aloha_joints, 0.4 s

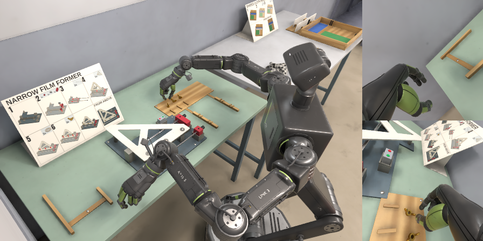R joints 71 62 -70 78 91 -55 -17, 576 -370 61, 0 0 -100, 88 48 0, 3, tips 15 34 124, 16 60 125, 6 44 74, -10 40 66, -21 39 59. L joints 78 48 -71 96 35 -99 80, 585 338 138, 9 16 -98, -71 -68 -18, 43, tips 15 -18 124, 24 -75 126, 6 -76 125, -10 -40 66, -21 -39 59. Torso joints 364. Base. Camera 389 834 980, 6 -74 -67, -99 -13 5
[1.366, 0.831, -1.247, 1.667, 0.606, -1.731, 1.403, 0.45, 0.015, -0.018, 0.124, 0.024, -0.075, 0.126, 0.006, -0.076, 0.125, -0.010, -0.040, 0.066, -0.021, -0.039, 0.059, 1.238, 1.075, -1.218, 1.364, 1.582, -0.967, -0.291, 0.03, 0.015, 0.034, 0.124, 0.016, 0.060, 0.125, 0.006, 0.044, 0.074, -0.010, 0.040, 0.066, -0.021, 0.039, 0.059, 0.364, 0.000, 0.000, 0.000]

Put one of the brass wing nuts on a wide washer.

[1.366, 0.830, -1.247, 1.666, 0.606, -1.731, 1.402, 0.44, 0.014, -0.018, 0.124, 0.024, -0.075, 0.126, 0.006, -0.076, 0.125, -0.010, -0.040, 0.066, -0.021, -0.039, 0.059, 1.220, 1.074, -1.219, 1.360, 1.579, -0.949, -0.298, 0.05, 0.015, 0.033, 0.124, 0.015, 0.061, 0.125, 0.006, 0.043, 0.074, -0.010, 0.040, 0.066, -0.021, 0.039, 0.059, 0.364, 0.000, 0.000, 0.000]
